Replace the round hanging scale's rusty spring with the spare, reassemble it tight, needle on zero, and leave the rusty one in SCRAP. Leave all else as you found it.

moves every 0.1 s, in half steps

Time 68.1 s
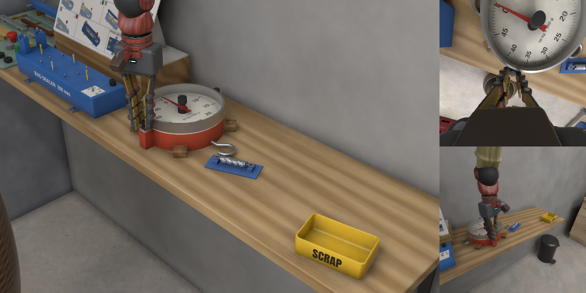C532 R457656528500600500593500464014e415502483

hold
hold
R498486499
R498478499
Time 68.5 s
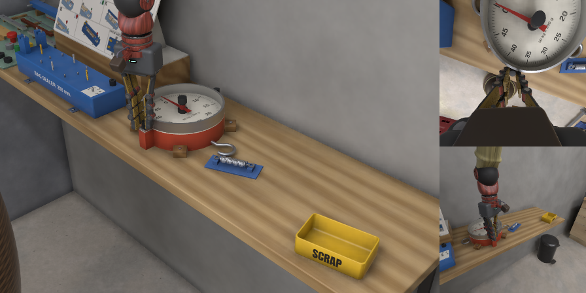C532 R457656528500600499593500464014e415502483

R500468497
R500458497
R498462496
R501462496
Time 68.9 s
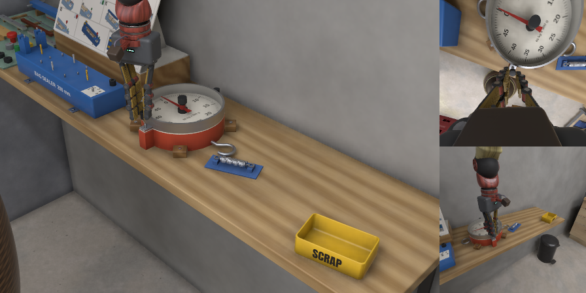C532 R457649527500600500593500464014e413498480

R507462480
R511466459
R515486444
R514512442
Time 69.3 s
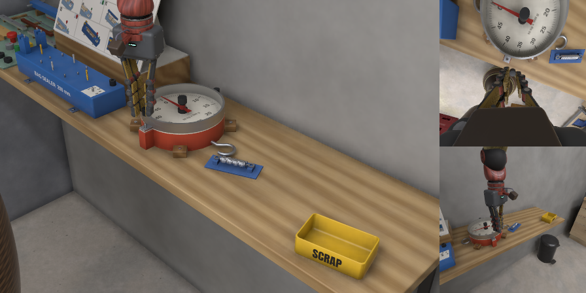C532 R459645519500600500593500464014e411494474

R510550454500500500500
R508574471
R503584482
R500574493
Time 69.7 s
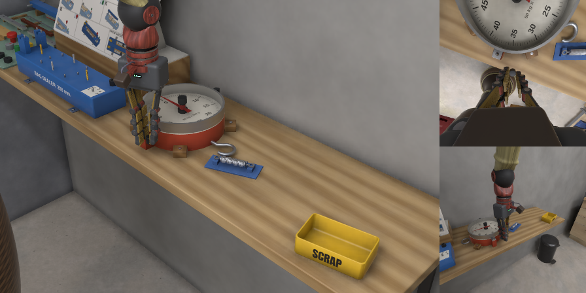C532 R461660514499600500593501464014e418501476

R498556496
R497540498
R497524498
R498516499
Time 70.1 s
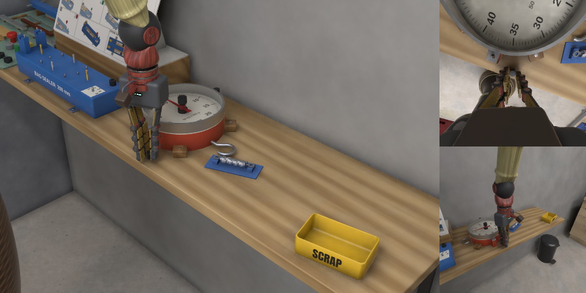C532 R461668514500600500593500464014e422507480

R498508499
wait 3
R500496497500500500510
R500496497500500500509
hold
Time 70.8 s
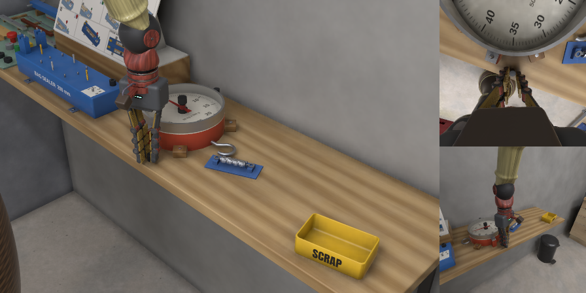C532 R461669514500600500593500464014e423508480

hold
hold
hold
hold
hold
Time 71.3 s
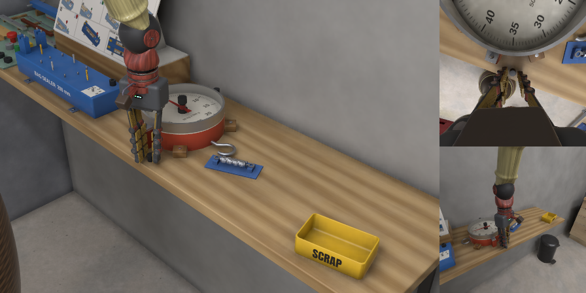C532 R461669514500600500593500464023e423508480

R498480499
R500460500
R502432504500506500500
R504416508500512500500
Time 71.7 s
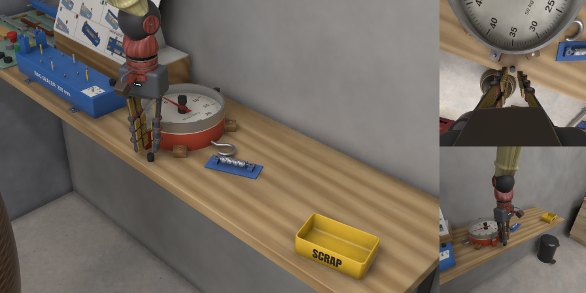C532 R461660514500600500592500462023e420504478

R517408524500522500500
R531418543500532500500
R546442567500538500500
R556468581499540502500
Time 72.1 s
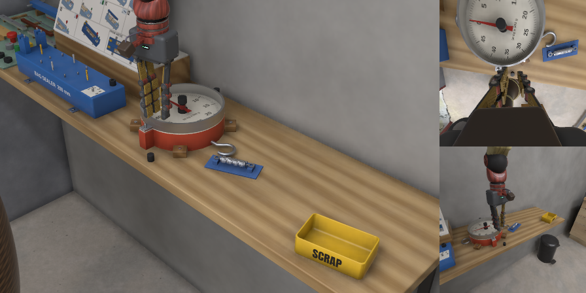C532 R468646524500600500581500442023e416498476

R561486587499540502500
R563494588500540500500
R561496587501540498500
R560496586501540498500
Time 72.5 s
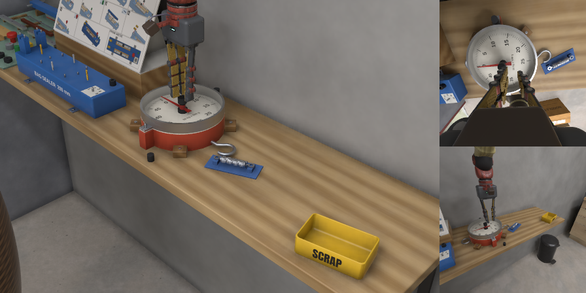C532 R482645543499600499561500421023e423507485

R560496586501540498500
R561498587501538498500
R557500582501534498500
R552500573502528497500
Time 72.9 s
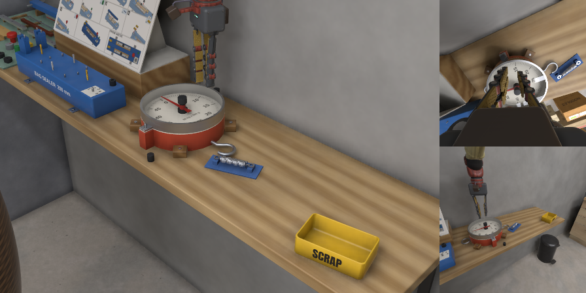C532 R494645561499600499539499408023e430520495

R540502558502520497500
R529502542
R516506523503504500500
R508508510
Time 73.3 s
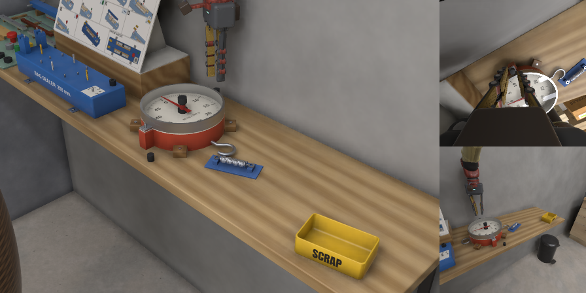C532 R499647569499600500532500405023e434529500

R503506500501500498500
hold
hold
hold
hold
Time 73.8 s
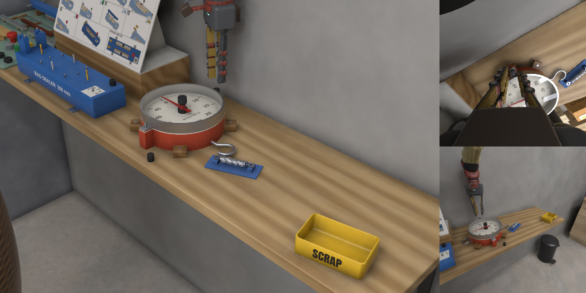C532 R500648569500600500532500405023e434530501

hold
R498510499
R497524498
R497534498
R498530499
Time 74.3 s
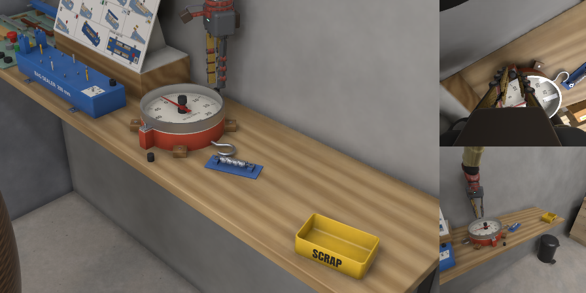C532 R500652569500600500532500405023e435533502

R498524499
R498516496
hold
hold
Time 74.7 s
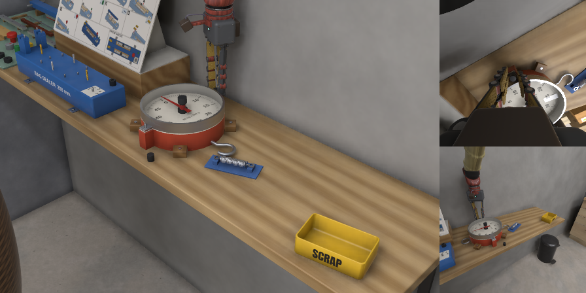C532 R500657569500600500533500405023e435535502

hold
R498496499500500500477
hold
hold
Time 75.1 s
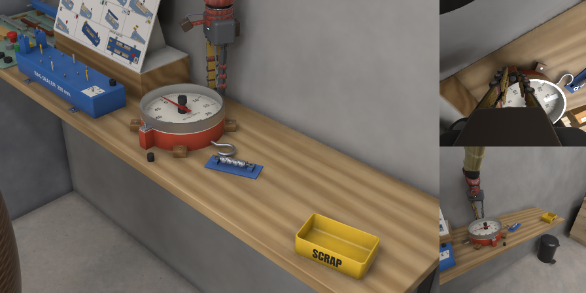C532 R500656569500600500533500405021e435535502

hold
hold
hold
hold
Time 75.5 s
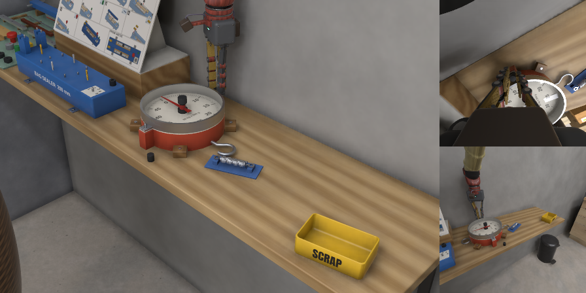C532 R500657569500600500533500405014e435535502

hold
hold
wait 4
R497494498
hold
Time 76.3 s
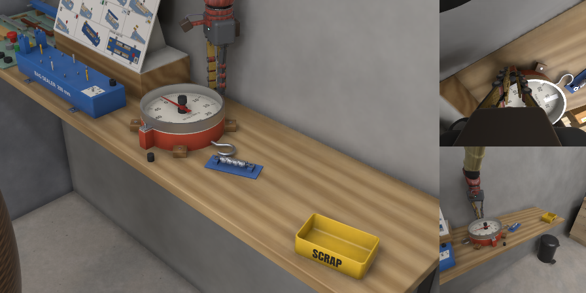C532 R500657569500600500533500405014e435535502

hold
R497486498
R497476498
R497464498
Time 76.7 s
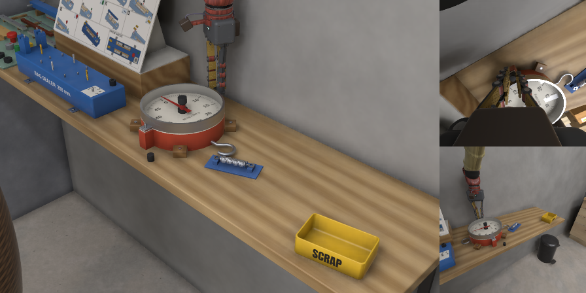C532 R500655569500600500533500405014e435534502

R497456498
R494460498
R490456498500504500500
R466446496500512500500
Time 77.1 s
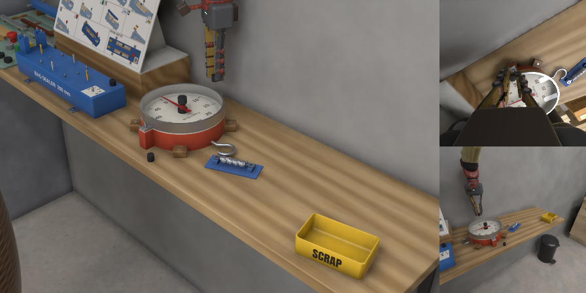C532 R498646569501600500531500405014e433529500

R435448489500522500500
R405460485500534500500
R389476484499544502500
R383492482499548502500
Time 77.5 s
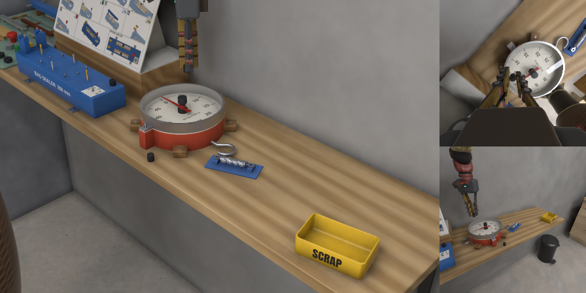C532 R479639566501600500505500400014e423515497

R387496484499548502500
R388498482499548502500
R388500482499548502500
R391512482499548502500
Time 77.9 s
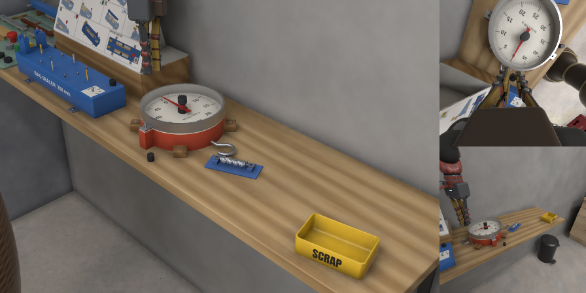C532 R456640563501600500471500404014e410506495

R398528482500546500500
R420558485500546503500
R445582488500546503500
R473594493500538503500
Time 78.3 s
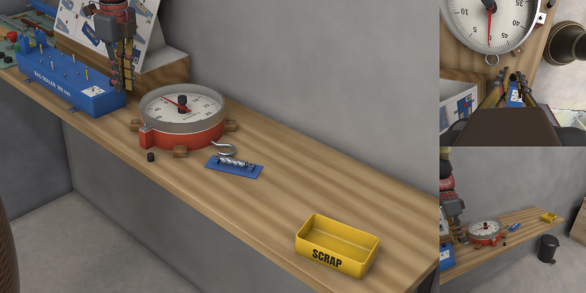C532 R440654561500600499442499418014e404507498

R491588496500528500500
R500566497501516498500
R499548494
R501528496
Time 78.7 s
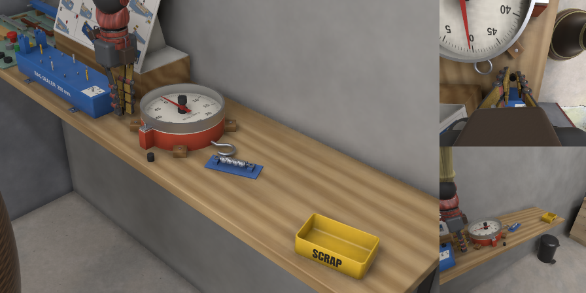C532 R440667561500600499435500424014e407515503

R501518496
R501508498
hold
hold
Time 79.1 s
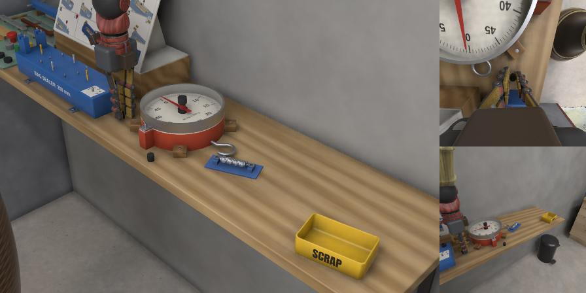C532 R440670561500600500435500424014e407517505

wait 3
R501496496
hold
R502498497
R502498497
hold
hold
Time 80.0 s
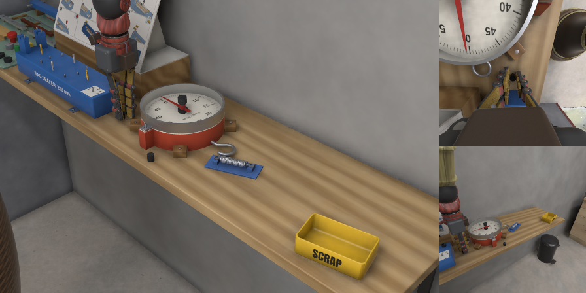C532 R440670561500600500435500424014e408517504

R500496497502500501510
R500496497502500501509
hold
hold
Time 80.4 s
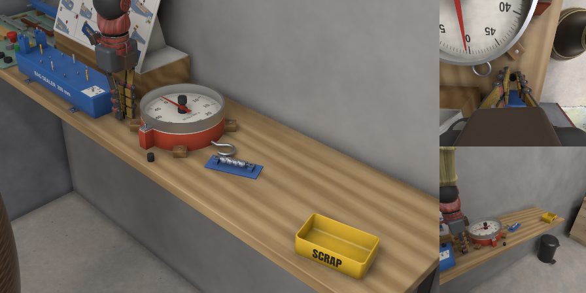C532 R440670561500600500435500424014e408517504

hold
hold
hold
hold
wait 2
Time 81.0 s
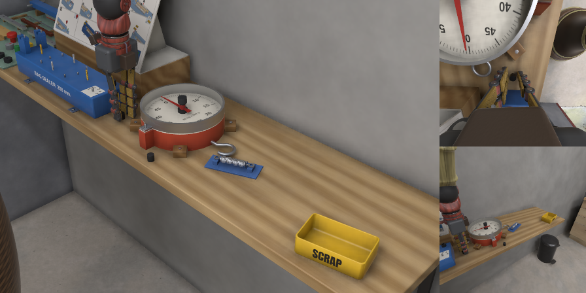C532 R440670561500600500435500424023e408517504

R500480497
R500460497
R501430498500502500500
R505412496500504500509
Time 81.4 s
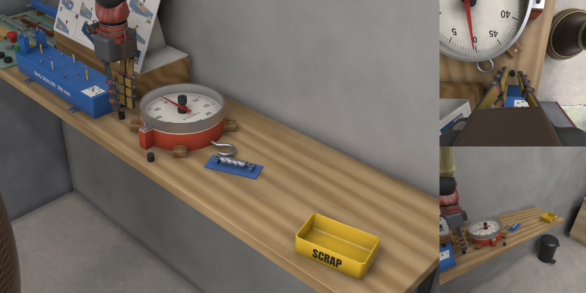C532 R440660561500600500434500425023e406513501

R519398494500504500500
R535402485500504500500
R561422479499506502500
R582446474499506502500
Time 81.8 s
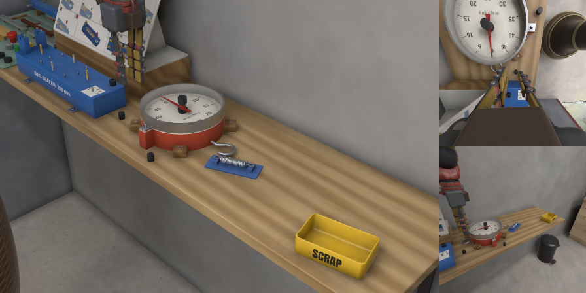C532 R449643558500600501431500427029e405503493

R598474468497506500500
R602490466498506499500
R596498467
R584498471501504498500
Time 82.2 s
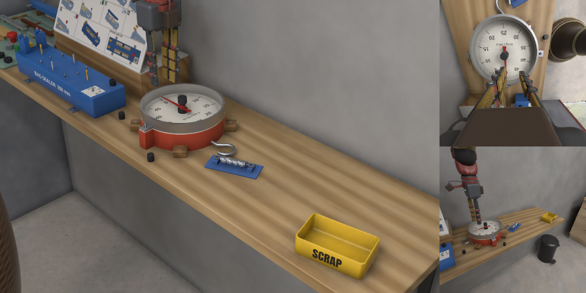C532 R469641552499600500429499430032e415505490

R566500475
R547502482
R527506490
R511506495
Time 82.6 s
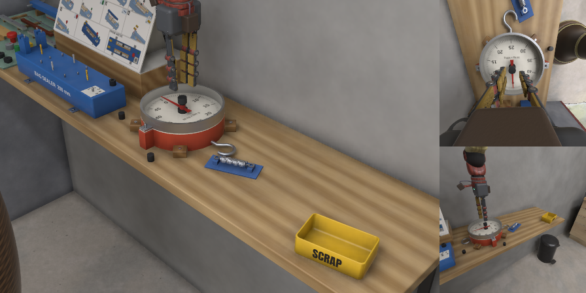C532 R478642549500600500428500430032e421507488

R501506498
hold
hold
hold
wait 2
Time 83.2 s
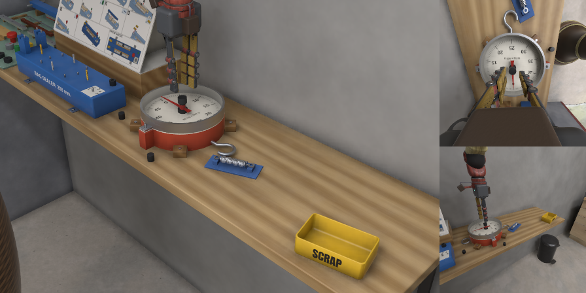C532 R478643549500600500428500430032e421508489

R498496499
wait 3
R498510499500502500500
R498522499
R498530499
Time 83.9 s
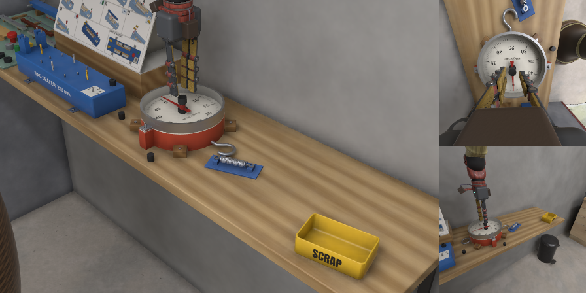C532 R478646549500600500428500431032e422509490

R498524499
R498520496
R498514496
R500506497
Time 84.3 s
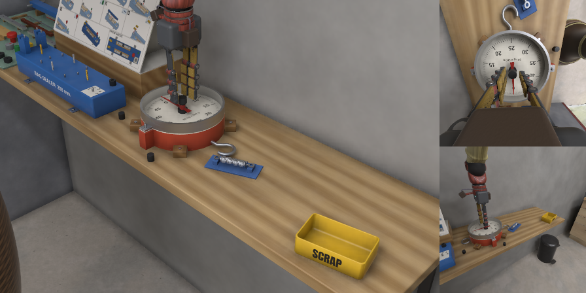C532 R478651549500600500428500431032e423512491

R498500499
hold
R498498499500500500468
R500496497
hold
R500496497
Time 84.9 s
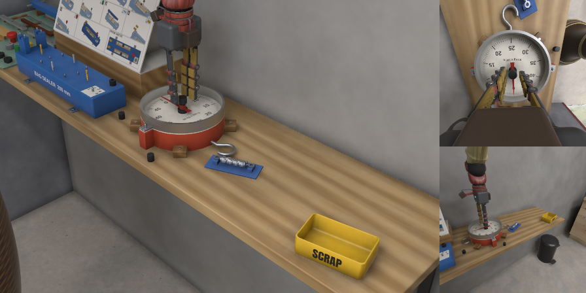C532 R478651549500600500428500431032e423512491

hold
hold
hold
hold
